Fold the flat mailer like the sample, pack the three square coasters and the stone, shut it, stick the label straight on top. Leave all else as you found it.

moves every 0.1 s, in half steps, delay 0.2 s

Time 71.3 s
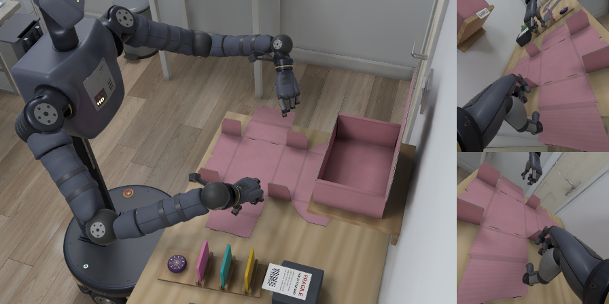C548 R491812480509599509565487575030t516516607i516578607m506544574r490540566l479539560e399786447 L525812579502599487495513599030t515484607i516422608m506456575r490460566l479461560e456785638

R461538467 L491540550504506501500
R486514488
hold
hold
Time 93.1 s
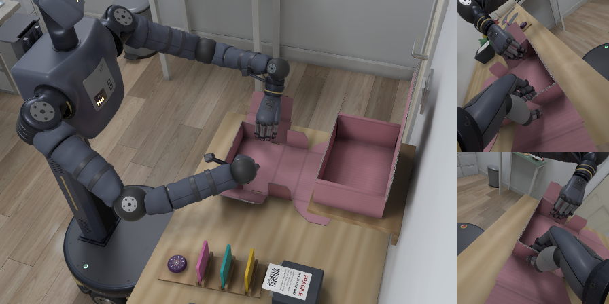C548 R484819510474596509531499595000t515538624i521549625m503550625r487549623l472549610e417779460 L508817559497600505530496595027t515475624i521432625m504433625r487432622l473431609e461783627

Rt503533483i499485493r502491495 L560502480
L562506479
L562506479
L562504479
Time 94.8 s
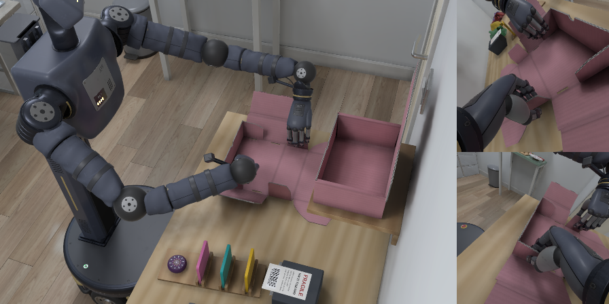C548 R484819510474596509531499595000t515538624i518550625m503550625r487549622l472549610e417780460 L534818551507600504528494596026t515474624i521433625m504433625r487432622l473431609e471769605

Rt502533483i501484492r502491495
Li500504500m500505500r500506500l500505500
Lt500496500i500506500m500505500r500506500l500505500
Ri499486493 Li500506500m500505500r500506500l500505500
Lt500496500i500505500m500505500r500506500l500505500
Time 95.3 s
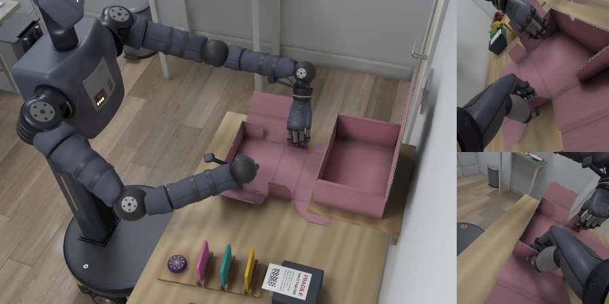C548 R484819510474596509531499595000t515538624i521550625m503550625r487549622l472549610e417780460 L534818551507600504528494596017t515469624i521436625m504438625r487438622l473436609e471769605

Lt499496500i500506500m500505500r500506500l500506500
Ri502484492 Lt499496500i500506500m500505500r500506500l500506500
Lt500496500i500506500m500505500l500505500
Lt500496500i500505499m500505500
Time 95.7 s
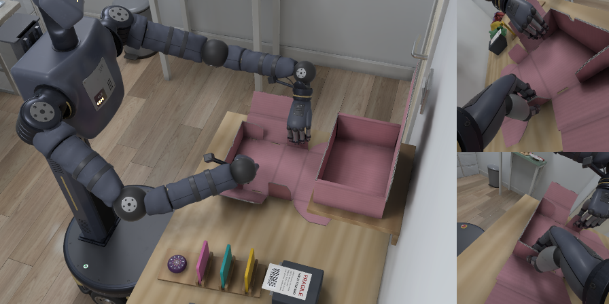C548 R484819510474596509531499595000t515538624i517550624m503550625r487549622l472549610e417780460 L534818551507600504528494596006t515464624i521443626m504444625r487445622l472443609e471769605

Ri498487494 Lt501493498i500504498m500501499r500502499l500504500
Rt501533483i497488495 Lt502479491i499510495m500504497r501504498
Lt504468483i498515492m501507495r501505498
Ri498486493 Lt505467482i498517492m501509495r501506497
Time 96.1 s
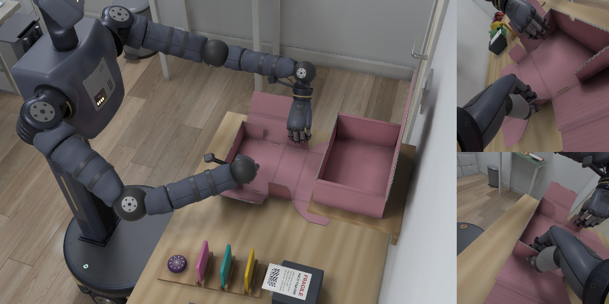C548 R484819510474596509531499595000t515538624i522550625m503550625r487549622l472549610e417780460 L534818551507600504528494596000t515463625i521448625m504447626r487448622l472448610e471769605

Lt505467483i500518492m501510495l500501500
hold
Ri501485493
hold
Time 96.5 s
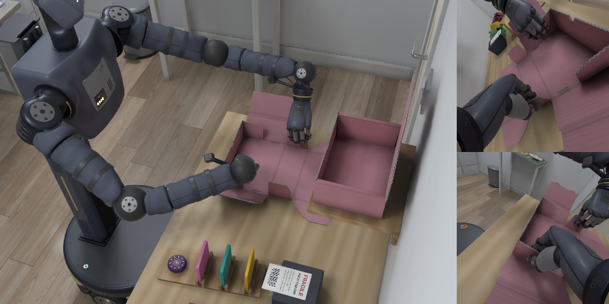C548 R484819511474596509531499595000t515538624i518550625m503550625r487549622l472549610e417780460 L534818551507600504529495596000t515461624i521449625m504448625r487448622l472450610e471769605

L502500500500500500500
hold
R498514498498502500500
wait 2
Rt501532484i499486494r502490494
L498500502497500492500
Ri501485493 L491498505493500479500
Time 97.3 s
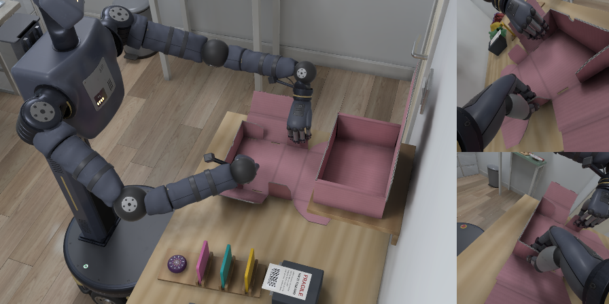C548 R484819511474596509531499595000t515538624i520550625m503550625r487549622l472549610e417780460 L534818551507600503529495596000t515461624i520449625m504448625r487448622l472450610e471769605

Ri502483492 L483496506490500469500
L481494507489500465500
Ri501484493 L480496505489500465500
Ri498488495 L478498505489500465500
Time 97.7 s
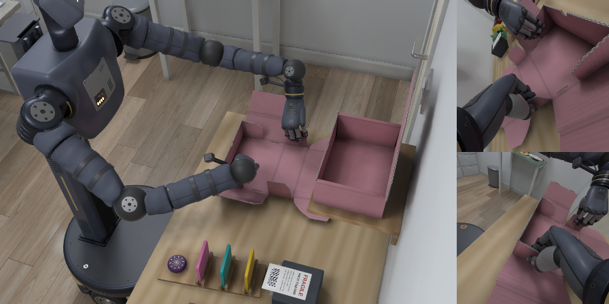C548 R484819511474596509531499595000t514538624i520550625m503550625r486549622l472549610e417780460 L532817552523597498529495596000t515461624i520449625m504448625r487448622l472450610e467776615

L476500505489500463500
L478500505489500463500
L478502503489502465500t504468483l501502499
L478502503489502465500
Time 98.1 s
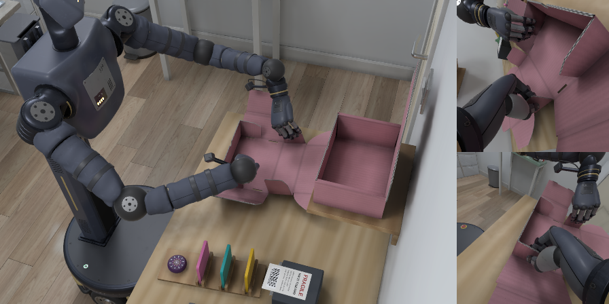C548 R484819511474596509531499595000t515538624i521550625m503550626r486550622l472549610e417780460 L529816553548588492527494596000t515461624i520449625m504448625r487448622l471450610e459786629

L476504503487502463500
L476506503487500463500
L482508502492500473500
L490506499496500486500t504468483m500508495l503501499
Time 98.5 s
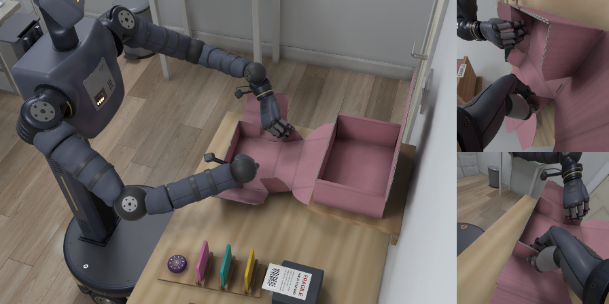C548 R484819511474596509531499595000t514538624i521550625m503551626r486550622l472549610e417780460 L525816554568571485527495596000t515461624i520449625m504448625r487448622l471451609e450792639

hold
Rt501531484i499487493m502489493r503488493
hold
Ri498488494r504488493 L496506501500498500500t503474488i500513494m502506497l503501500
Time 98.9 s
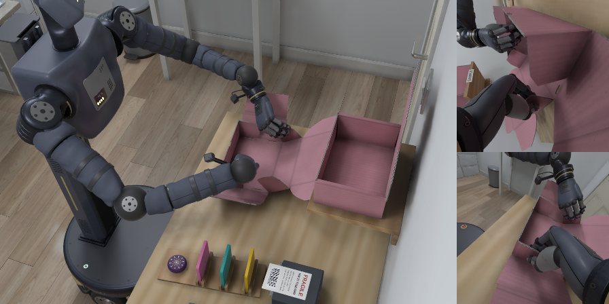C548 R484819511474596509531499595000t514538624i521550625m504551626r486550622l472549610e417780460 L524816554575564483526495596000t515461624i520449625m503448625r487448622l471450609e444794643

R497514496i496491496m497488493r505488494 L489510506500492500500t502479491i500511495m501505498r501505498
L479512511500488500500t501482493i500508496m501504498r501504498
Ri497489496r501490494 L472516514500492502500t501484494i499507497m500504498
Rt501532484i498489495m500489494r500490494 L470520514500496502500t501486495i499506498m501503498
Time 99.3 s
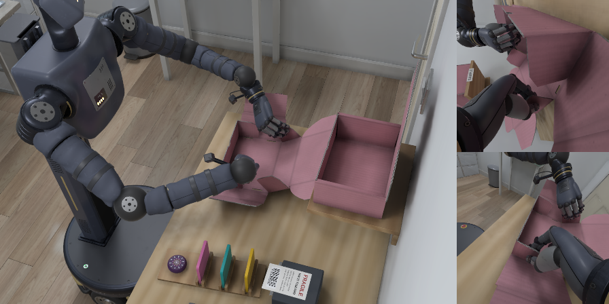C548 R484819511474596509531499595000t515538624i523550625m506550625r489550622l472549610e417780460 L522816555576563486523495597000t514461624i521449625m504448625r487448622l471450609e443795643

L469526512t502487495i499505498r501503499
Rt503533484m502491495r503488493 L475528509501498504500t503487496m500502499l505502499
Ri498491496 L486522504t506487496i500504498m500501500r500501500
Ll502502499
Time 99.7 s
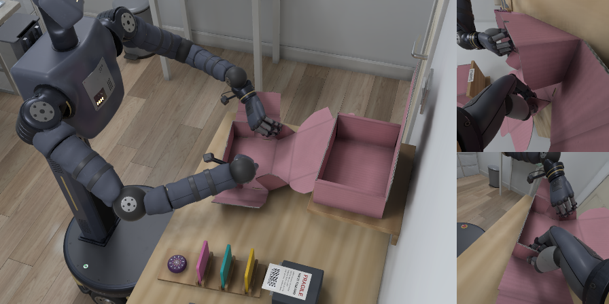C548 R483819511474596509531499595000t514537624i522549625m502550625r487551622l472549610e417780460 L516818558577563488520495598000t510463624i521449625m504449624r488449621l471450610e439796647

Lt508488497m500501500l501501499
Lt508488496i500503499l500501499
Rm502490495r502489494 L504510497503500508500
L516504496504502518500t506488496l501501500
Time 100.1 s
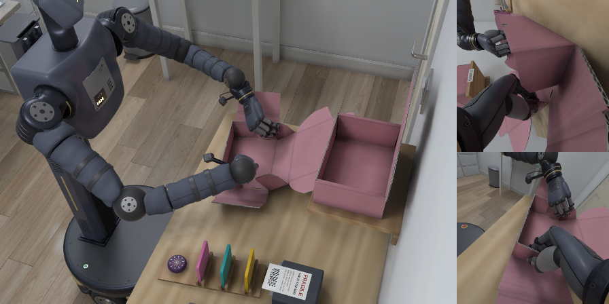C548 R483819511474596509531499595000t514538624i522549625m503550625r487551622l472549610e417780460 L516818558577563488519495598000t512463624i521449625m504448625r487449622l472450609e437797648

L527500492505504525500
L533498489506504529500
L535498487508506531500m500501499
L536498483508506531500l501502499
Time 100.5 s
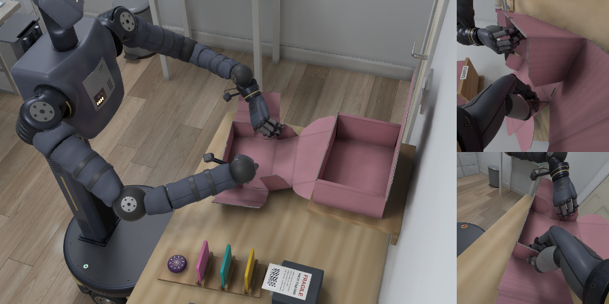C548 R483819511474596509531499595000t514538624i522549625m502550625r487551622l472549610e417780460 L519818558568572489522494597000t514463624i521449625m504448625r487449622l472449610e442794645

L536498481508506531500
Rt504532484i497489495m503489494 L534498481508506531500
L526498484505504524500
L513500492502500512500l499501500
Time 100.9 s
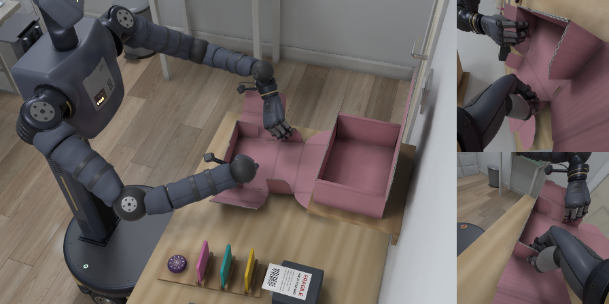C548 R484819511474596509531499595000t514538623i522550625m502550625r488550621l472549610e417780460 L525818555549587491528494596000t515463624i521449625m504448625r487449622l473449609e454789635

Ri499487494m501489493r502491495 L504500497
L500500500500500500500
hold
Ll500502500
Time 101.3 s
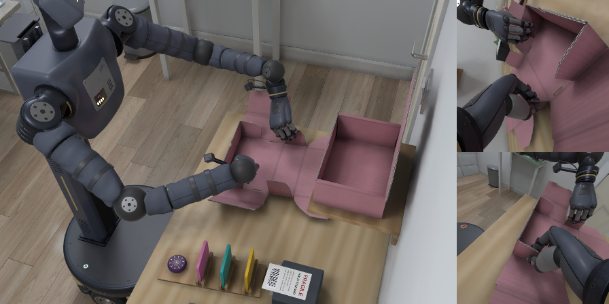C548 R484819511474596509531499595000t515538623i518550625m507550625r488550621l472549610e417780460 L527818553542590492529495596000t516463624i521449625m504448625r487449622l472450609e459786629

Ri502487494m497488494r500493495
Lt502493498i500502499l500501500
L500500500t500498500i500501500m500501500r500501500l500499500
Ri495490495m497487492r501494497 L500498500t500501500i500499500m500499500r500499500l500499499
Lt500502500i500497500m500497500r500497500l500497500
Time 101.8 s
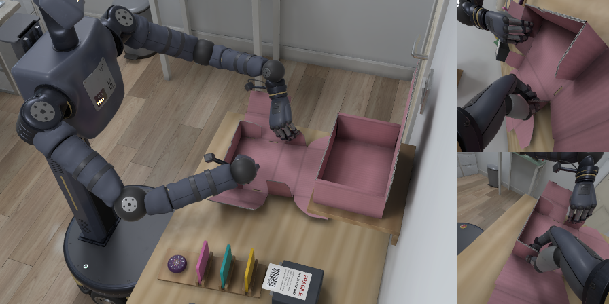C548 R484819511474596509531499595000t517538624i525550625m508550625r488549620l472549610e417780460 L527818553542590492529494595000t516463624i521449625m504448625r487449622l472450610e459786629

L502498500501498506500t500503500i500496500m500496500r500496500l500495500
Ri498487495m500489494 L510496501505496520500t500505499i500492500m500492500r500492500l500493500
L516492500510496531500t500504500i500492500m500492500r500492500l499487500
L516490498511494537500t500502500r500493500l500491500
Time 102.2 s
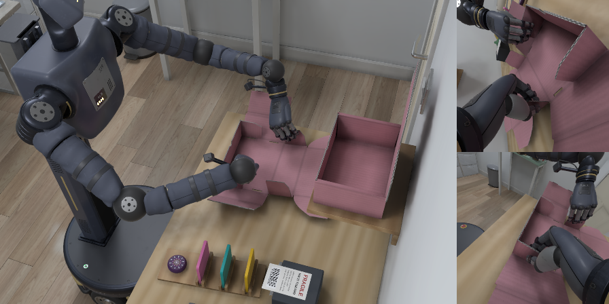C548 R483819511474596509531499595000t515538623i521551625m504550625r487549620l472549610e417780460 L527817553541591492529495596005t515465624i521446625m504446625r487447622l473447610e459786629

Ri496487494m503491494 L516488498511494539500r500496500l500493500
L516488498511494539500
L514488498511496533500l500499500
Ri500486493m500488493 L508494499506498517500
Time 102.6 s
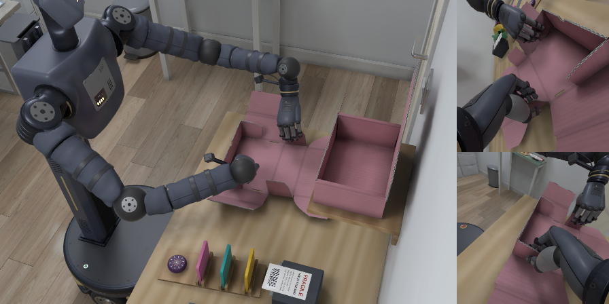C548 R484819511474596509531499595000t516538623i523550626m503550625r487549620l472549610e417780460 L529816553517599500526495596016t515469624i521438625m504438625r487438622l473436609e467778618

L502498502503498506500
L500502502
Ri496487494m502490494
L502502500t500495500i500504500m500504500r500505500l500506500
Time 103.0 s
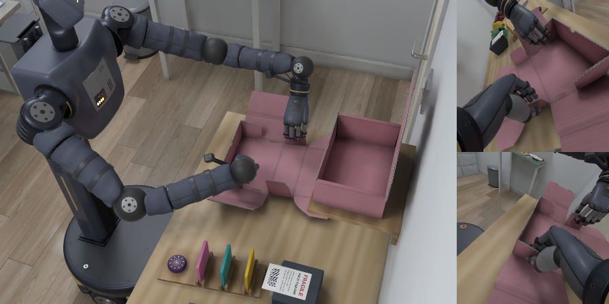C548 R484819511474596509531499595000t516538623i523550625m503550625r487549620l472549610e417780460 L530814553501600505525495597016t515469624i521438625m504438625r487437622l473435609e471770609

L506502499500502500500
Ri499485493 L510502499t500495500m500504500r500505500l500506500
L508502497500502500500t500495500i500504500m500504500r500505500l500506500
Lt500496500i500504500m500504500r500505500l500506500
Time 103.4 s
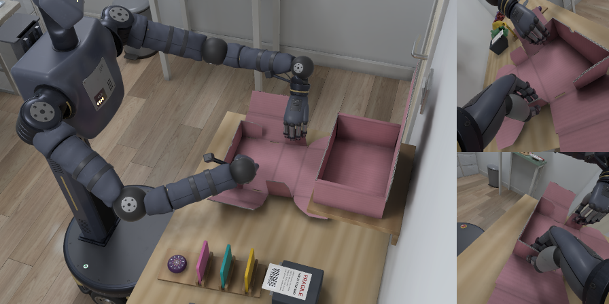C548 R484819511474596509531499595000t515539623i520551625m502550625r487549620l472549610e417780460 L531814554501600505525495597010t515466624i521441625m504441625r487441622l472439609e471770609

Lt500495500i500504500m500504500r500505500
Lt499500500i500504500m500504500r500501500
Li500504500m500505500
Rt501531484m503489494r501495498 Lt501488496i499503498m500501499r501503499l500502500
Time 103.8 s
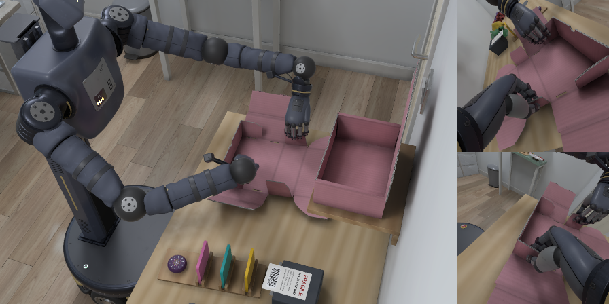C548 R484819511474596509531499595000t516539623i520551625m502550625r487549620l472549610e417780460 L531814553501600505526495596002t515462625i521445625m504445625r487445622l472446610e471769607

Lt503473489i499509495m501504497r501504498
L500502502499500494500t505463481i498514492m501506495r501505498
Rm499487493 L492500503495500480500t505464481i498517492m501509495r501506497
L483500506490500469500t505466482
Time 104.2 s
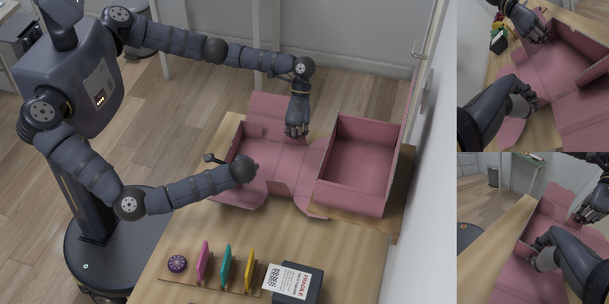C548 R484819511474596509531499595000t516539623i520551625m506550625r487549620l472549610e417780460 L531814553501600505526495596000t515460624i521447624m504446625r487446622l473448610e471769607

L477500507489500463500i500517492m500510495r501507497
L477502507489502463500i495516492
L477506507489502463500
L477508509489500463500
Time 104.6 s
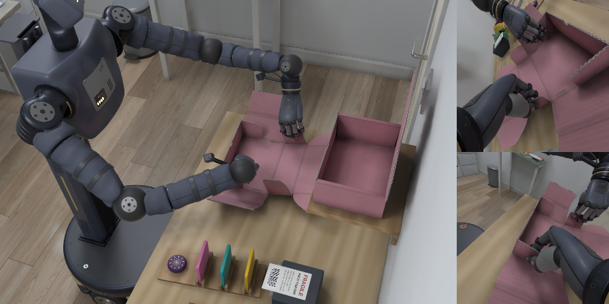C548 R484819511474596509531499595000t516539623i520551625m506550625r487549620l472549610e417780460 L529814554521598500526494596000t516459624i525448624m504446625r488446622l473448609e466778620

L475510509489500463500e455530567
L473514510489500463500
Rm499486492 L473516510491502463500
L475518509491502463500
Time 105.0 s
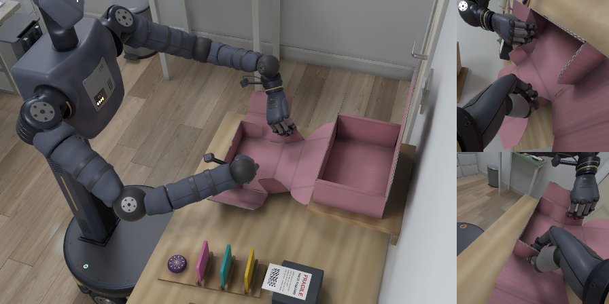C548 R484819511474596509531499595000t516539623i520551625m506550625r487549620l472549610e417780460 L525813555547588492525495597000t515459624i525448624m503446625r487446622l473448609e457786634

L477520509491500463500
Rm501488493 L479520507491500467500
L487516506
L496512503499500494500
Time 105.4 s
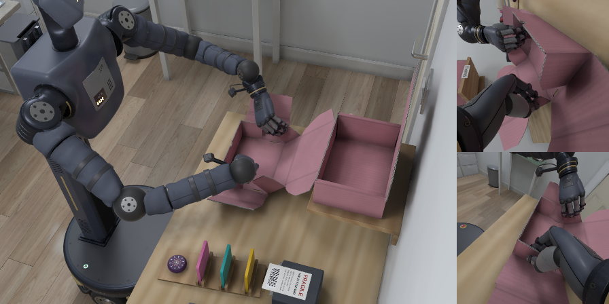C548 R484819511474596509531499595000t515539623i520551625m503550625r487549620l472549610e417780460 L521814556570570486524495597000t515459624i525448624m503447625r488446622l473448609e446791645

Rm500487492
Lt505466481i495517491r501506497
hold
Rm502489493 L496516503t505471486i496514494m501507497
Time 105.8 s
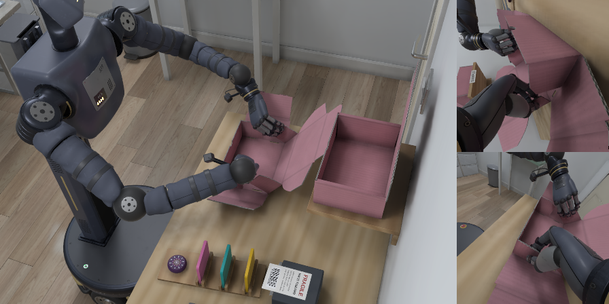C548 R484819511474596509531499595000t515539623i520551625m505550625r487549620l472549610e417780460 L519815557576563485524495597000t515459624i525448624m503447624r488447622l473448609e442793648

L489522506t505475488i499512495r501505498
L481532509t505477490i500511496m501506497
Rm503490495 L479538511501498504500t505478491r500504498
L481542509t506479492i499510496m501505498l500501499
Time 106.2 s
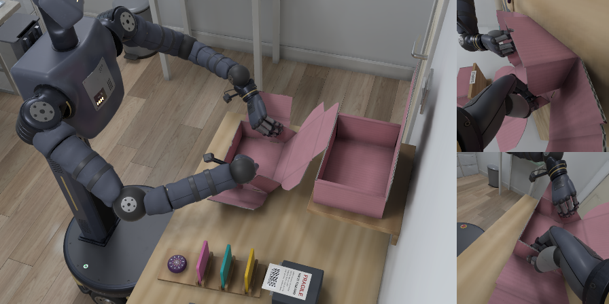C548 R483819511474596509531499595000t515539623i520551625m502550625r487549620l472549610e417780460 L518816557576563484524495597000t514459624i520447625m504446625r488447621l473448609e441793648

L485544508503496504500t507479492r500503499
Ri499484493m503489494 L493536505t507479492i499509496m500504499r501502499
L499524504
Lt507480492i500508496
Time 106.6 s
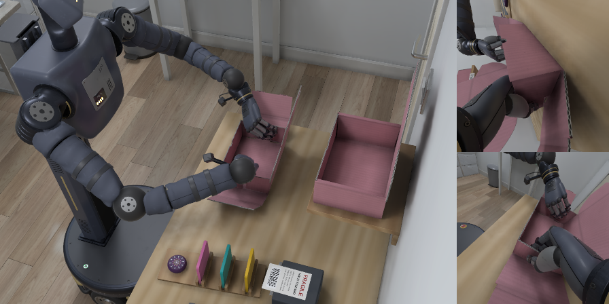C548 R483819511474596509531499595000t515539623i520551625m502550625r487550620l472549610e417780460 L513821558577563485523495597000t513460624i521447625m504447624r487447621l472448609e437795651

Ri497486493r501495498 Lr500501499
Lt507481493m501504498
L505520503t507482493i499508497
L505526503t508483493i499507497m500503498r500501500
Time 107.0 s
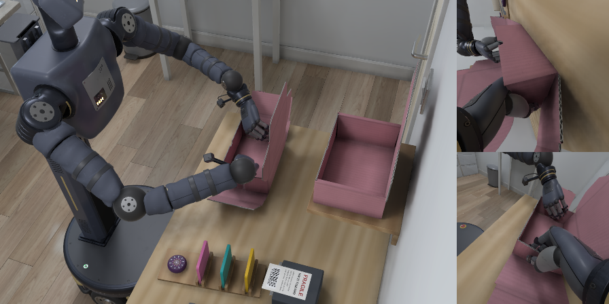C548 R484819511474596509531499595000t515539623i524551625m502550625r487549620l472549610e417780460 L513822559577563486523494597000t513460624i521447625m504447625r488447621l472448609e436796651

Rm503488493 L505532503t508484494
L505538503m500503499
L505538505t502484494i500506498l501500500
Rt500531484i494484492m499486491 Lt502484494
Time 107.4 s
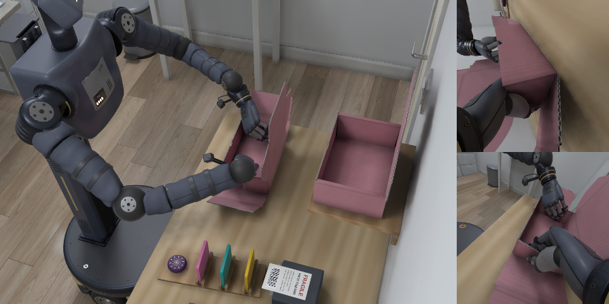C548 R484819511474596509532499595000t516539623i525551625m505550625r487549621l472549610e417780460 L513823558576563486522495597000t514460624i520447624m504447624r488446621l472448609e436796651

Lm500503499r500501500
Li500506498
Rt500528487i494485493m501488493
Rt500514495i497493497m501495497r501498499
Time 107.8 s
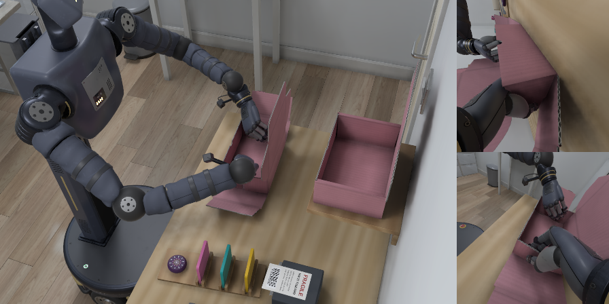C548 R483819511474596509532499595000t516539623i525551625m504550624r487549621l472549610e417780460 L513823558575564486522495597000t512460624i521446625m504446625r487446621l472447609e437796650

R502512498t500499500i499501500m501500500r500501500
Rt500499500i499502500m501502500r500502500l500502500 L507534505500500498500
Rt500497500i500503500m501503500r500503500l500504500
Rt500497500i501503500m500504500r500504500l499505500
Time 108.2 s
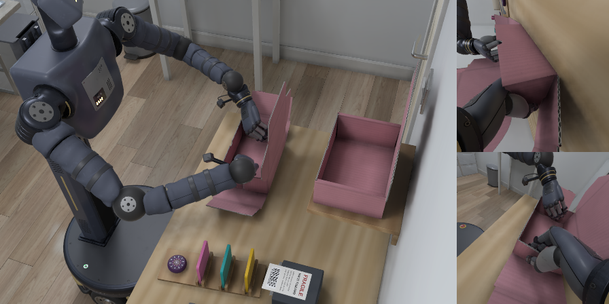C548 R483819511474596509532499595000t516537624i525552625m504551625r487550621l472549610e417780460 L513823558575565487522495597000t512459624i521446625m504446625r487446621l472447609e437796650

R502506500t500491500i500511500m500512500r500511500l499514501
R504478499t500483501i500522500m500516500r500521501l500523500
R504442499t500477501i499524500m500524501r500525501l500524500
R504420497t500485501i497518500l500516500
